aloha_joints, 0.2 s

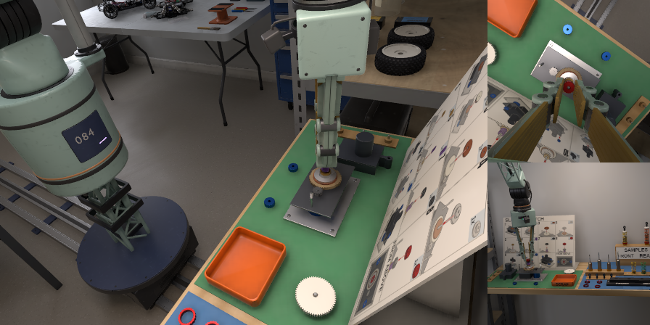R joints -3 44 95 0 41 -23, 854 38 122, 0 0 -100, -42 91 0, 19. Torso joints 167. Camera 998 -371 475, -48 60 -65, 84 51 -15
[-0.044, 0.759, 1.661, 0.007, 0.719, -0.393, 0.11, 0.167]

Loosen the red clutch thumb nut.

[-0.047, 0.759, 1.662, -0.005, 0.716, -0.744, 0.07, 0.167]
